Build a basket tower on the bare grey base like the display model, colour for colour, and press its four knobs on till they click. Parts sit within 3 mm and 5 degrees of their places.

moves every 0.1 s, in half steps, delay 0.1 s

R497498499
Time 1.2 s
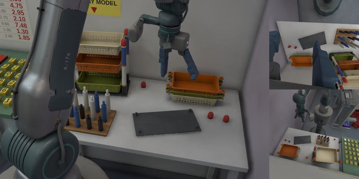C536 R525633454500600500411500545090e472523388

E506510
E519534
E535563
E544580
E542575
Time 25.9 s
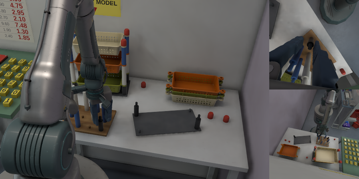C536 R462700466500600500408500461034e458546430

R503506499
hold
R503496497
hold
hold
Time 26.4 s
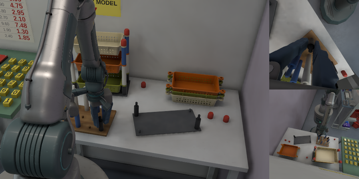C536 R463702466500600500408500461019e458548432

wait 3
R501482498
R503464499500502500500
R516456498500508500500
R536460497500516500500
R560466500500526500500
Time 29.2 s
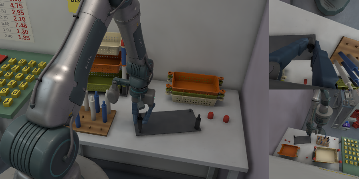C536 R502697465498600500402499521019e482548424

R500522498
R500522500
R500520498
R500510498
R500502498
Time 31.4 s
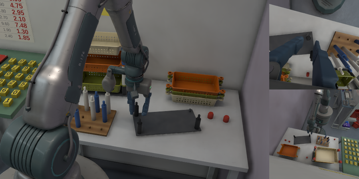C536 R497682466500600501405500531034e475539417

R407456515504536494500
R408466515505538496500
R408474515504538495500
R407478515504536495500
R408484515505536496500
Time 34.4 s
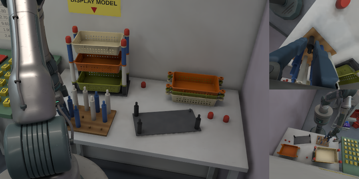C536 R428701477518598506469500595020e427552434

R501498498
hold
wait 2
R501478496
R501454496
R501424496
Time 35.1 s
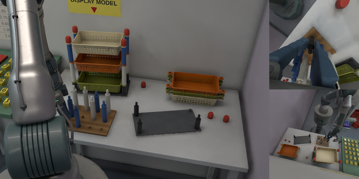C536 R428699477518598506469500595020e428551433

R501406498
R508402500498500499500
R520410502
R544422508
R567434513
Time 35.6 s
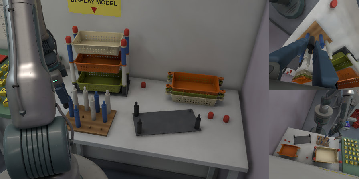C536 R431676478518598506469500595020e432538419

R591450518
R603464518500502500500
R610478518
R612484518501504498500
R612490518
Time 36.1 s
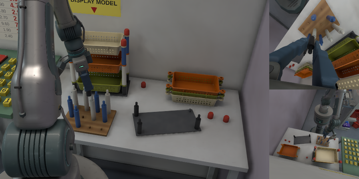C536 R456666483517598505470500595020e445533415

R612494517501504498500
R612498516501506498500
R612502515501506498500
R612504514501504498500
R612506513501504498500
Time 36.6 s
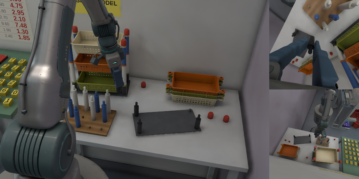C536 R486666489518598504475501597020e459536418

R612508514500506498500
R612512515500506498500
R611514516500504498500
R612514515502504498500
R610516513502506498500
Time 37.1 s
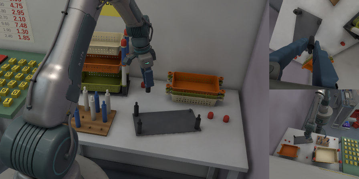C536 R516669493518598503479501598020e474544423

R609520514
R607524515500504498500
R605528514500506498500
R603534513
R599540512502504498500
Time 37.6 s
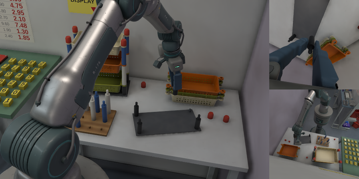C536 R545676498518598502484501599020e490558428

R586550510502504498500
R566554508
R536550505501502496500
R512540504
R498522500
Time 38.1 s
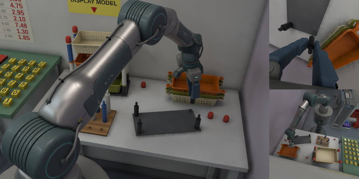C536 R564689500519598502486501599020e503576432

hold
hold
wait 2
R498498500
R496506501504500501500
R492520503506500501500
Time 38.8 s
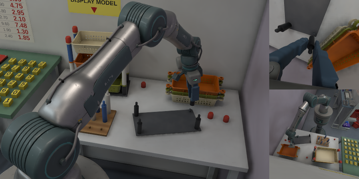C536 R563692500519598502486500599020e503578433

R492528503506500501500
R494524501
R498520500
R498518498
R498520498
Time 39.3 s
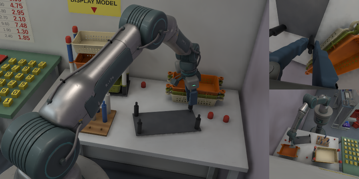C536 R562698501519598506486497599020e504580433

R498522500
R498518500
hold
hold
R498500502502500500510
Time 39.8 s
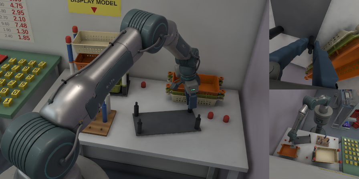C536 R562702501519598506486497599020e505583434

R498498502
hold
hold
R498496500
hold
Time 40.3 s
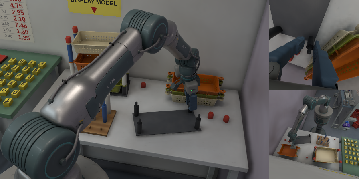C536 R562703501518598506486496599030e505583434

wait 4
R496496498
hold
R496496499
hold
hold
R498480500
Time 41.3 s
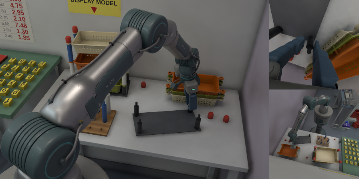C536 R562702501518598506486496599030e505583434

R498458500500500500495
R498436500
R496426500500502502500
R499424506503512506500
R507430513508522513500
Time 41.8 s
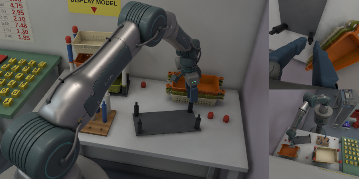C536 R562691502518598506487496599025e503576432

R512440521509526517500
R519448529509528518500
R521466534506524516500
R520484533505520514500
R513504523503514510500
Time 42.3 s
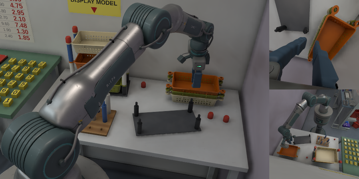C536 R566677508506599510510489599025e507579431

R503516510503508506500
R498514500502504502500
hold
hold
hold
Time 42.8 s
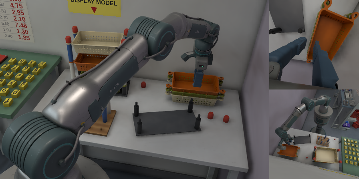C536 R568679512502599512518488598025e509588433

R496524503
R494550503
R495560505
R499550504
R498534500
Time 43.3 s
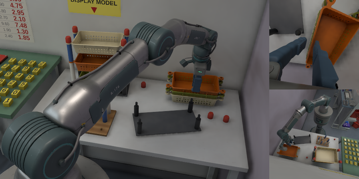C536 R568688513502599512518488598025e510594434

R497520496502500500475
R497508494
hold
hold
hold
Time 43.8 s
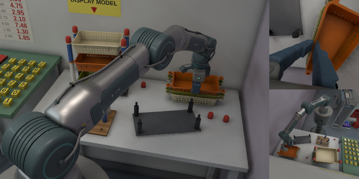C536 R568694513502599513518487598005e511597434

hold
R495478497
R495460495
R493448487
R491448473
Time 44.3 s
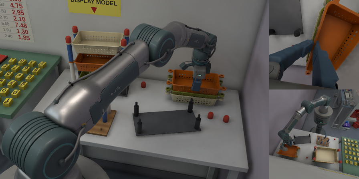C536 R568689512502599512518487598005e510594434

R486452448
R480458424
R476464405500502500500
R476472397
R475480395
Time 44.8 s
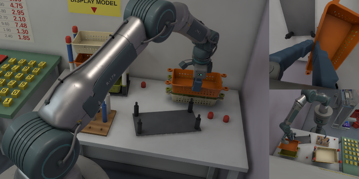C536 R564679494503599513519487597005e507570425

R477484394500500500500
R479488394
R482492391500502500500
R487496393
R492500391
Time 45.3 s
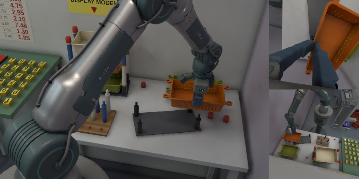C536 R559676466503599514520485597005e504551409

R500506392
R509512394500502500500
R520520398
R529530404
R536544412500500500500
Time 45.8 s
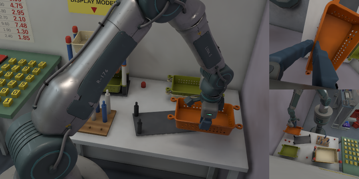C536 R562680438503599515520485597005e507544396

R541556424500502500500
R535564445
R525566466
R511558483
R501542494502500498500
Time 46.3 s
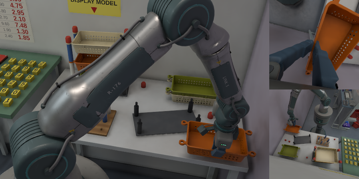C536 R571697423502599514521485597005e519553390

R498520498
hold
hold
hold
R498504498
R498510498
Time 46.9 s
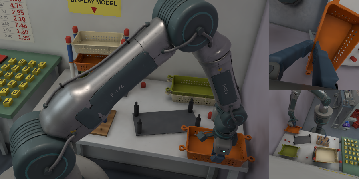C536 R572701422503599515521485597005e522557391

R498512498
R498510498
hold
R498500500
hold
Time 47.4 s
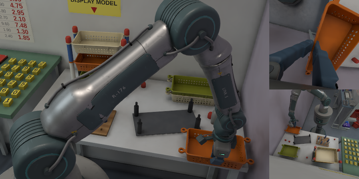C536 R571704422503599515521485596005e524559391

hold
R498498500500500500518
R498496502
hold
hold
hold
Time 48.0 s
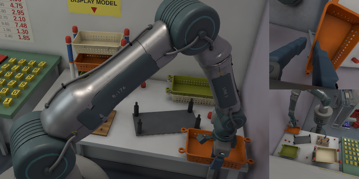C536 R572704423503599515521485597024e524559392

hold
hold
R498478500
R497458503
R496448509
R496452519
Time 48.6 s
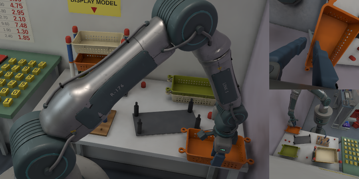C536 R572699423503599515521485596024e522557391

R496456548
R494458573500498500500
R494462592
R495466599
R494472604498498500500
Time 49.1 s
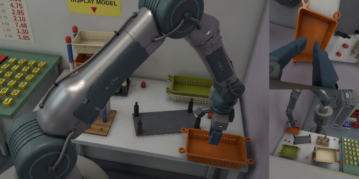C536 R571688440503599515521485597024e516553397

R494476604
R494478606
R493478606
R493482606500498500500
R493484606
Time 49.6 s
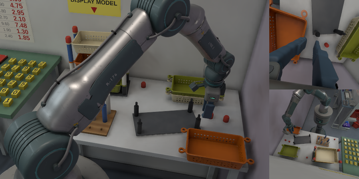C536 R570683469502599513520487597024e512558410

R493488606
R495488605
R495492605500498498500
R494496603
R494502593
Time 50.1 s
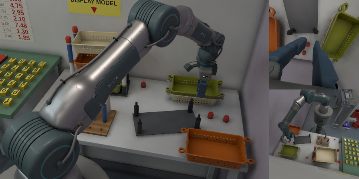C536 R569681497502599512518488598024e510573424

R494506576
R495512550502500500500
R497516525
R497510507
hold
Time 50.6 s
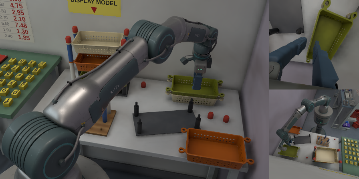C536 R568684512502599512518488598024e510591433

hold
R497524496
R498550498
R498560500
R498550502
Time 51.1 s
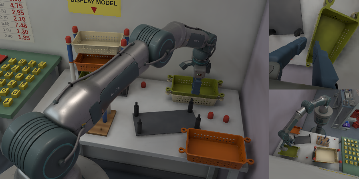C536 R568691513502599512518488598024e510594434

R496536501
R496520499500500500476
R497508496
R497500494
R497496494
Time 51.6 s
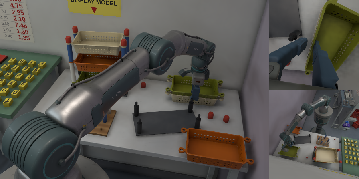C536 R568699513502599512518488598014e511601435

hold
hold
R497498496
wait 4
R495498497
hold
hold
R495478495
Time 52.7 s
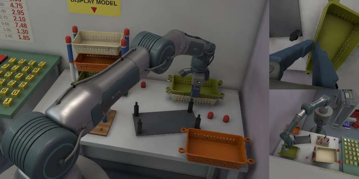C536 R568699512502599512518487597005e511600435

R495456495
R493436495500496500500
R488430492502494500500
R475438476502492500500
R458450458502490500500
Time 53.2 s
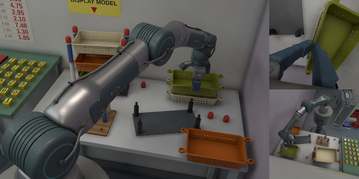C536 R567688512502599512516488598005e510591433

R442462436500488500500
R431470422500486500500
R427480415500484500500
R425486412500484502500
R426490411500484502500
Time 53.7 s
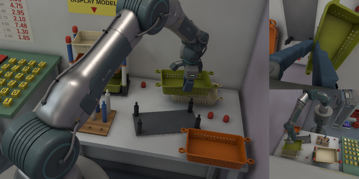C536 R553679495501599514504486599005e502562424

R426494413500484502500
R429498417500486502500
R437502425500488500500
R454508443500492500500
R471512465500494502500
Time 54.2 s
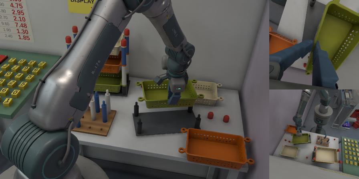C536 R534679472499599515491485598005e494545412

R485510484
hold
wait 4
R500496500
hold
hold
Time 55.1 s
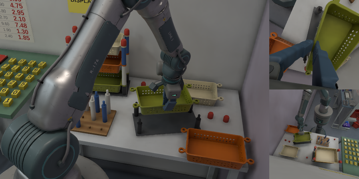C536 R531681468498599515488485598005e493544411

hold
R511514493502502498500
R522530486
R520544486504502500500
R509548491
R501544494
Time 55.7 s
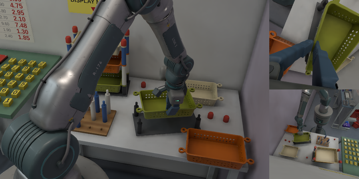C536 R534687466498599516490483598005e497547412

R498532498
R498522500
R496520500
R498518500
R498516498500500500500
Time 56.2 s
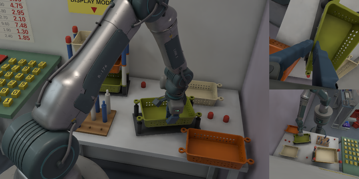C536 R535696466498599517490483598005e501553416

R498516498498500500500
R498514498
R496508500
hold
hold
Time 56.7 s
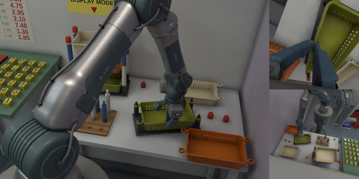C536 R535701465498599516490484598005e502556417

hold
R498498500498500500518
R500498502
hold
hold
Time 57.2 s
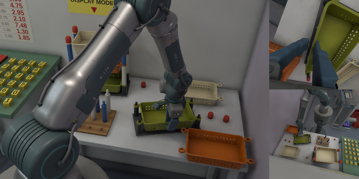C536 R535701466498599515490485598024e502556418

hold
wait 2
R498480500
R498462502
R500454504500502498500
R503456510500504500500
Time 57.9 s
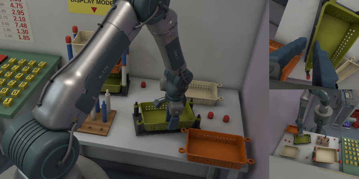C536 R535697466498599515490485598024e501554417

R515462530500508500500
R528464551498512500500
R537470569498516500500
R545472578498518500500
R547478583498520500500
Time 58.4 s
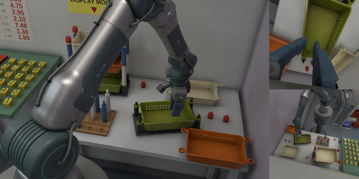C536 R541688477500599514498486599024e499554418

R548482583498520500500
R543490577500518498500
R539494568502514498500
R529502551502510500500
R517508534500506500500
